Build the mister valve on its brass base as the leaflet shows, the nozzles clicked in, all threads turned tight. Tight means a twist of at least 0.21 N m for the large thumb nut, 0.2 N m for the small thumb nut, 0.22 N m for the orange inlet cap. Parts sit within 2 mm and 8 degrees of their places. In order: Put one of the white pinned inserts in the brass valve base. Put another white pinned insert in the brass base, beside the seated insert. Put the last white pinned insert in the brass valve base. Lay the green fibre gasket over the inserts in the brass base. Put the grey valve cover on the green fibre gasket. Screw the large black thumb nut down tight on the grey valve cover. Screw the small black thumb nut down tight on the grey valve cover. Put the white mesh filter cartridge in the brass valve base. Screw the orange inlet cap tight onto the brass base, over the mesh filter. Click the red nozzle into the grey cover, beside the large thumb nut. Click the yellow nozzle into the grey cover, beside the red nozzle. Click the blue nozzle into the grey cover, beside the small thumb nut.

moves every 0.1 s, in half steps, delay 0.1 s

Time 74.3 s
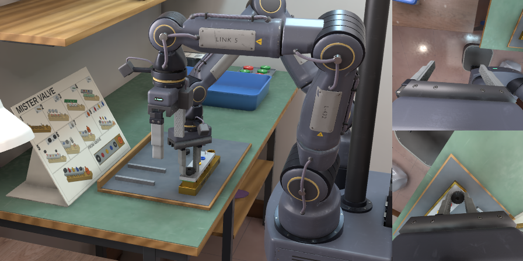C522 R497693655500600499407500464030e548586690 L487632552500600500532500595110e563573537

R503500503500626500500
R503500503500628500500
R504500502500626500500
R504500502500626500500
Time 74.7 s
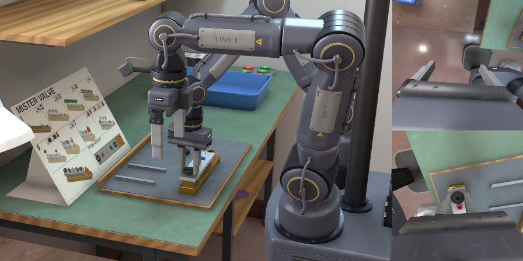C522 R497693655500600500414500550030e549583683 L486632552500600500532500595110e563573537

R504500502501628498500
R504500502501628498500
R504500502500628500500
R504500502500628500500
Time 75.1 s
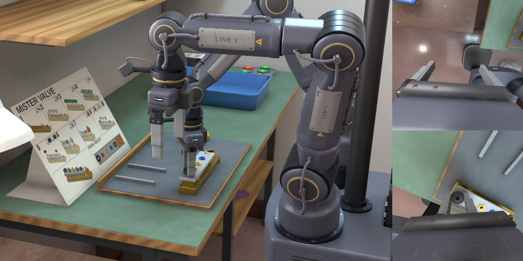C522 R497693655500600500486500599030e550580674 L486632552500600500532500595110e563573537

R504500502500626500500
R504500502500628500500
R504500502500628500500
R504500502500628500500e500498442
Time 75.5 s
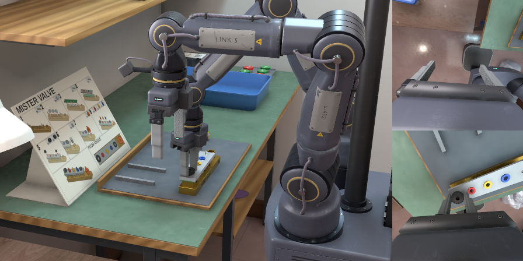C522 R497694655500600500568500573030e551579665 L486632552500600500532500595110e563573537

R504500502500628500500
R504500502500626500500
R504500502500626500500
R504500502500628500500
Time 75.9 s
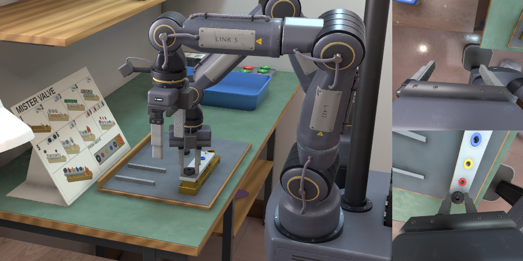C522 R497694655500600500600500493030e552579654 L486632552500600500532500595110e563573537

R504500502500628500500
R504500502500626500500
R504500502501628498500
R502500501501624498500
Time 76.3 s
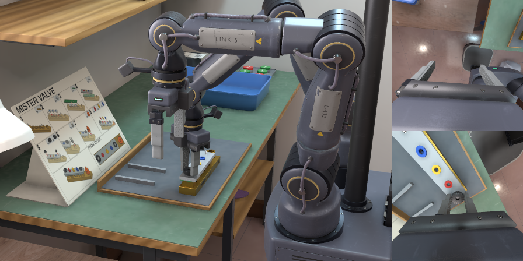C522 R497694655499600500556500417030e553581642 L486632552500600500532500595110e563573537

R501500503500618500500
R501500503500576500500
R501500503502532501500
R501500503502506501500
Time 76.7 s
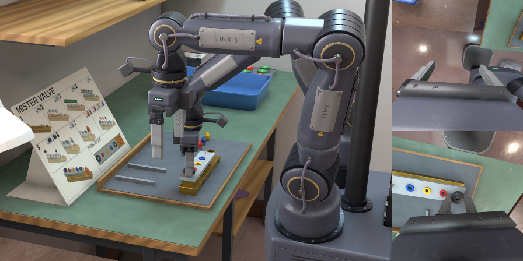C522 R497694655500600500493500400030e553585632 L487632552500600500532500595110e563573537

hold
hold
R501500503500498500511
hold
hold
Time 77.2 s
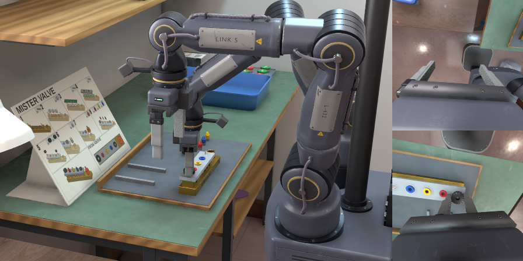C522 R497694655500600499492499400030e553585631 L486632552500600500532500595110e563573537

hold
R504500502
hold
R504498502500498500500
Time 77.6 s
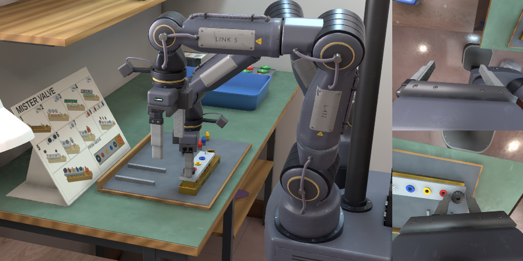C522 R497694655500600500492500400041e553585631 L486632552500600500532500595110e563573537

R502498501500488500500
R502498501500472500500
R502500501500436500500
R502498501500400500500
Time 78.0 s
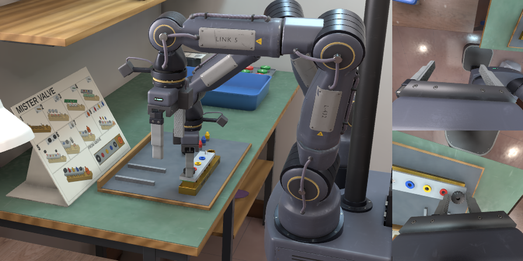C522 R497694655500600500506500400041e553585632 L486632552500600500532500595110e563573537

R502498501500382500500
R502498501499374502500
R502498501499378502500
R502498501500376500500
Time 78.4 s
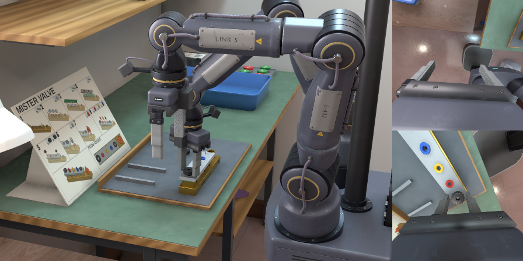C522 R497694655500600500578500437041e552581643 L486632552500600500532500595110e563573537

R502498501500376500500
R502498501500378500500
R504498502500376500500
R502498501500378500500
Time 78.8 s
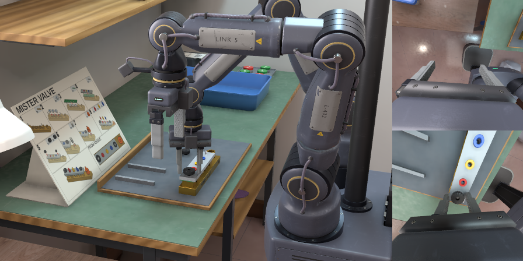C522 R497694655500600500598500519041e552579654 L486632552500600500532500595110e563573537

R502500501500378500500
R502498501500376500500
R504498502500374500500
R502498501500376500500
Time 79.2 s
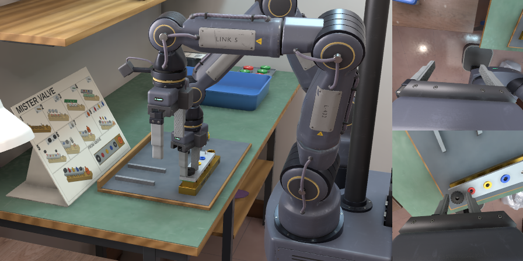C522 R497693655500600500549500587041e551579665 L486632552500600500532500595110e563573537

R502500501500376500500
R503500499500378500500
R503498499500376500500
R502498501500378500500
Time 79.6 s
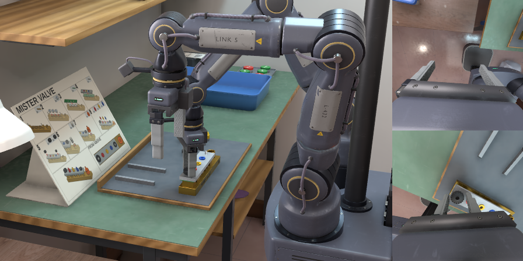C522 R497694655500600500464500593041e550580674 L486632552500600500532500595110e563573537

R502498501500376500500
R504500502500374500500
R502500501500378500500
R502500501500376500500
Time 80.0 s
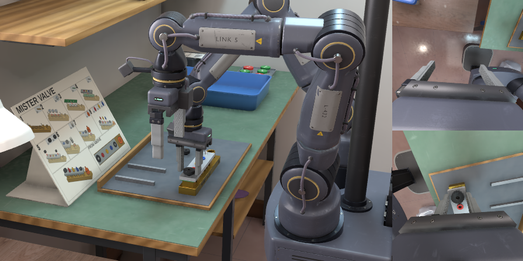C522 R497694655500600500405500532041e549583683 L486632552500600500532500595110e563573537

R502498501500378500500
R502498501500378500500
R502500501500378500500
R503500499499376502500
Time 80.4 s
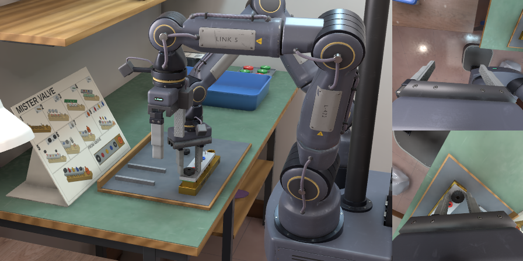C522 R497693655500600500414500449041e547586690 L486632552500600500532500595110e563573537

R503500499499374502500
R502498501500378500500
R502498501500378500500
R502500501500382500478
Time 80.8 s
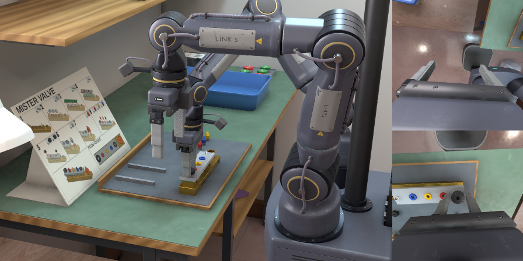C522 R497693655500600500484500401041e546590697 L487632552500600500532500595110e563573537

R502500501500416500500
R502500501500454500500
R503498499
R504498500500504500500
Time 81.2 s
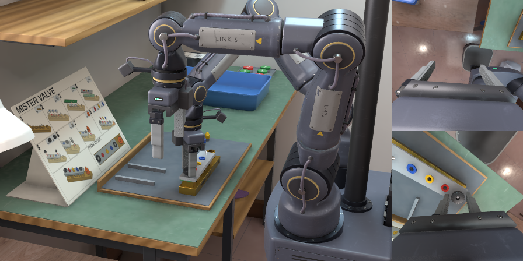C522 R497694655500600500534500406033e545594702 L486632552500600500532500595110e563573537

R504498502500548500500
R504498502500590500500
R504498502500614500500
R504498502500624500500
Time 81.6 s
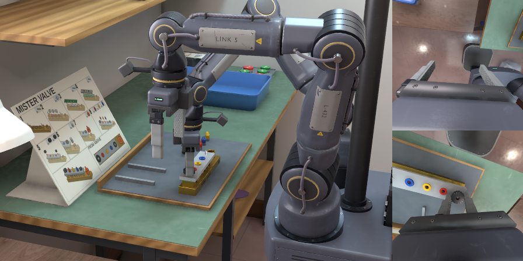C522 R497694655500600500495500400030e545592700 L486632552500600500532500595110e563573537

R504498502500622500500
R504498502500622500500
R504498502500624500500
R502498501500622500500
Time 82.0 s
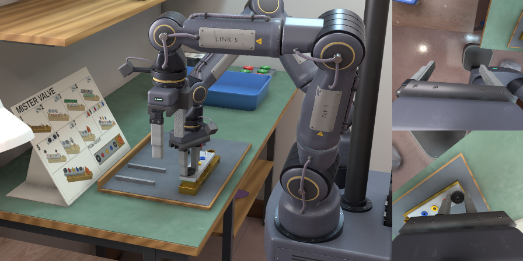C522 R497694655500600500421500438030e547588693 L486632552500600500532500595110e563573537

R502498501500622500500
R502500501500624500500e506480455
R504500502500622500500
R504500502500624500500
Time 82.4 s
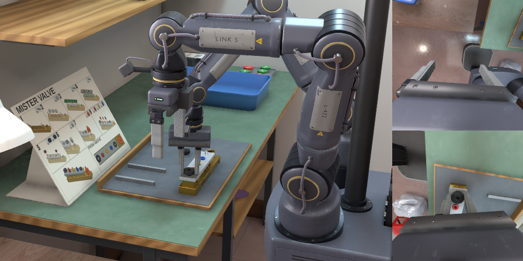C522 R497694655500600500402500519030e548584686 L487632552500600500532500595110e563573537

R504500502500620500500
R502500501500620500500
R502500501500618500500
R502500501500622500500
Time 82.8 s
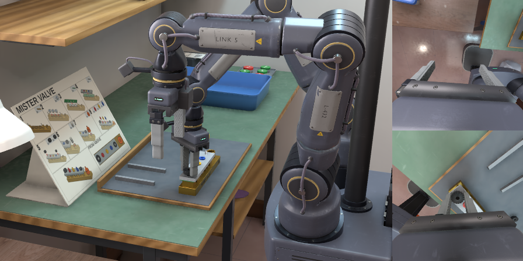C522 R497694655500600500450500586030e549581677 L486632552500600500532500595110e563573537

R502500501500622500500
R504500502500622500500
R504500502500622500500
R504500502500620500500
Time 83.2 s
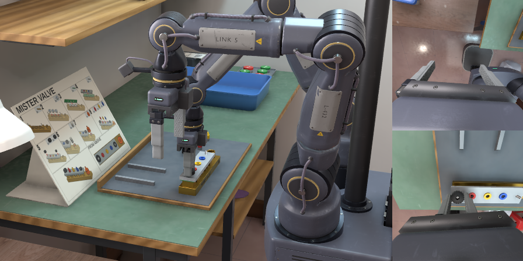C522 R497694655500600500533500595030e550579669 L486632552500600500532500595110e563573537

R504500502500618500500
R504500502500620500500
R504500502500622500500
R503500503500620500500
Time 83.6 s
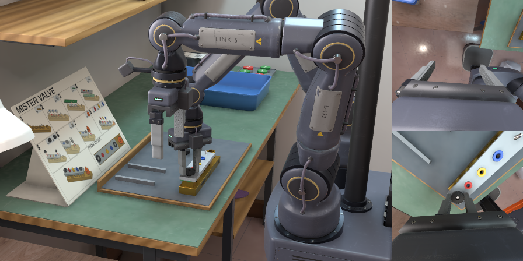C522 R497694655500600500592500538030e551579659 L486632552500600500532500595110e563573537

R503500503500622500500
R503500503500620500500
R503500503500620500500
R504500502502626501500
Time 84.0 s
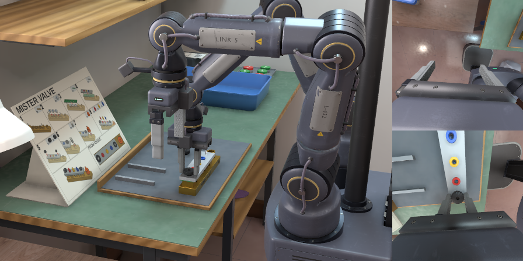C522 R497694655500600500590500457031e552579649 L486632552500600500532500595110e563573537

R502500501502624501500
R500500500500618500500
R502500501499588502500
R501500503501552503500
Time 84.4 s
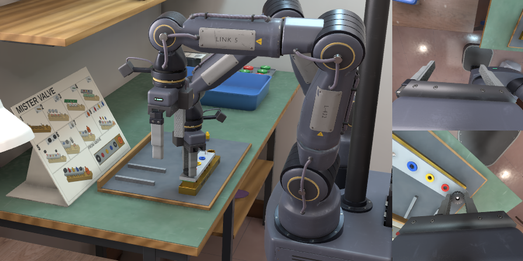C522 R497694655500600500531500405031e553582638 L486632552500600500532500595110e563573537

R503500503500526500500
R503500503500514500500
hold
hold
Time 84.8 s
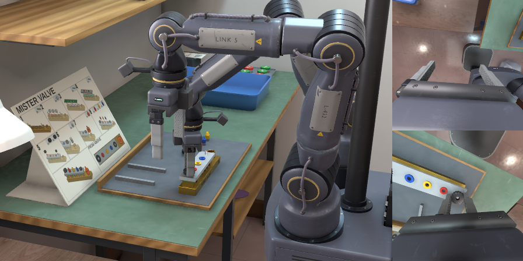C522 R497694655500600500514500401030e553584635 L486632552500600500532500595110e563573537

R501500503500502500511
hold
hold
hold
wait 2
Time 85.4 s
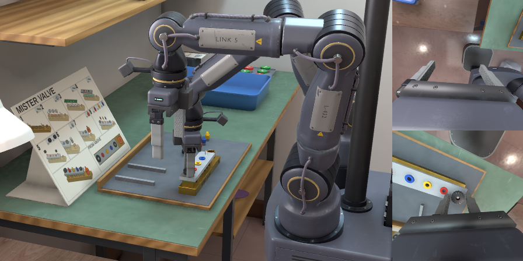C522 R497694655500600500513500401041e553584635 L486632552500600500532500595110e563573537

R504498500
hold
hold
hold
R502484501
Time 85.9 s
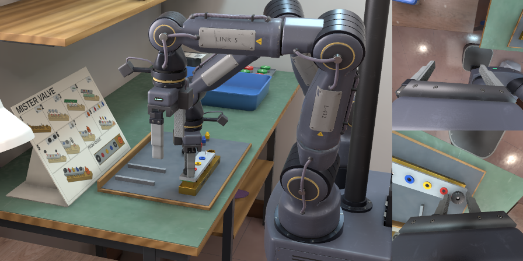C522 R497694655500600500513500401041e553584634 L486632552500600500532500595110e563573537

R501470507500496500497
R502462531500478500500
R503466562500456500500
R501476596500436500500
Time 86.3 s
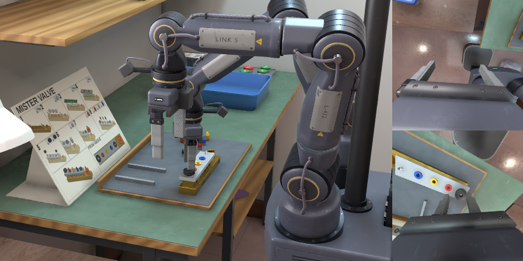C522 R497688659500600500523500403041e555582637 L487632552500600500532500595110e563573537

R502490616500422500500
R502498626500414500500
R501504624500416500500
R502508626502416501500
